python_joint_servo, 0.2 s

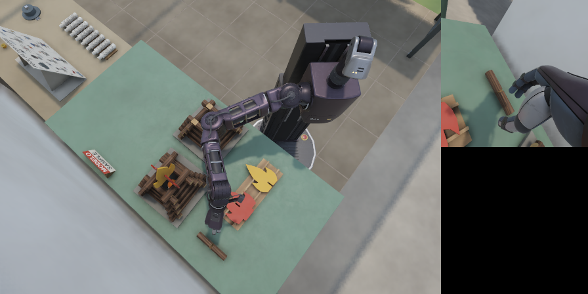R joints 65 74 -54 88 68 -68 26, 527 -442 160, -1 2 -100, 97 -23 -1, 40, tips 12 13 104, 20 65 106, 6 66 105, -8 34 56, -17 33 50. Torso joints 610. Base. Camera 573 -437 1225, -31 1 -95, 2 100 0
arm.servo_j([1.132, 1.290, -0.936, 1.530, 1.186, -1.195, 0.453])
arm.gripper.move(0.040)
arm.move_thumb(0.012, 0.013, 0.104)
arm.move_index(0.020, 0.065, 0.106)
arm.move_middle(0.006, 0.066, 0.105)
arm.move_ring(-0.008, 0.034, 0.056)
arm.move_little(-0.017, 0.033, 0.050)
torso.move(0.610)
base.move(0.000, 0.000, 0.000)

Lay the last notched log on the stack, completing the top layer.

arm.servo_j([1.128, 1.117, -0.975, 1.322, 0.966, -1.176, 0.642])
arm.gripper.move(0.041)
arm.move_ring(-0.008, 0.034, 0.055)
arm.move_little(-0.018, 0.033, 0.050)
